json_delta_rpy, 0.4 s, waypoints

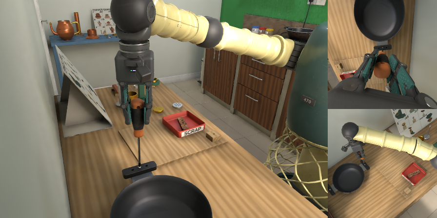R 939 79 251, 0 -1 -100, 93 -37 1, 31. Base. Camera 1088 576 531, -36 -81 -46, -92 40 0

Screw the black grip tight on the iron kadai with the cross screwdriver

{"arm": {"position": {"x": 0.9, "y": -1.0, "z": 0.7}, "rotation": {"roll": 0.4, "pitch": 0.7, "yaw": 43.9}, "grip": 0.19}, "base": {"forward": -0.2, "left": 0.0, "turn_left": 0.0}}
